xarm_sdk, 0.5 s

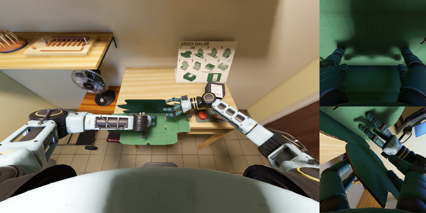R 435 -42 1002, 0 94 -35, -91 15 40, 58, tips 19 -36 131, 19 38 131, -19 38 131, -19 -38 131. L 415 89 884, 47 0 -88, 0 100 0, 111, tips 19 64 131, 19 -63 131, -19 -63 131, -19 63 131. Base. Head 0 58. Camera 119 -1 1524, 53 0 -85, 0 -100 0
right.set_servo_cartesian([435.2, -42.3, 1002.3, 131.0, 58.2, -143.8])
right.set_gripper_position(440)
right.move_thumb(18.9, -35.9, 131.1)
right.move_index(18.6, 38.1, 131.3)
right.move_middle(-18.6, 38.1, 131.3)
right.move_ring(-18.6, -38.1, 131.3)
left.set_servo_cartesian([414.8, 88.6, 883.8, 180.0, 27.8, 179.9])
left.set_gripper_position(846)
left.move_thumb(18.6, 64.0, 131.1)
left.move_index(18.6, -63.4, 130.8)
left.move_middle(-18.6, -63.0, 131.1)
left.move_ring(-18.6, 62.8, 130.9)
base.move(0.0, 0.0, 0.0)
head.move(0.1, 57.9)

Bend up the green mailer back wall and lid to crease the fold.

right.set_servo_cartesian([530.0, -60.8, 983.4, 127.2, 39.7, -155.3])
right.set_gripper_position(444)
right.move_thumb(18.1, -36.3, 131.1)
right.move_index(18.6, 38.4, 131.3)
right.move_middle(-18.6, 38.4, 131.3)
right.move_ring(-18.6, -38.4, 131.3)
left.set_servo_cartesian([416.1, 88.9, 873.8, 179.9, 21.9, 179.9])
left.set_gripper_position(732)
left.move_thumb(20.6, 58.0, 133.0)
left.move_index(18.6, -63.4, 131.4)
left.move_middle(-18.6, -62.7, 131.4)
left.move_ring(-18.6, 63.0, 131.5)
base.move(0.0, -0.1, 0.0)
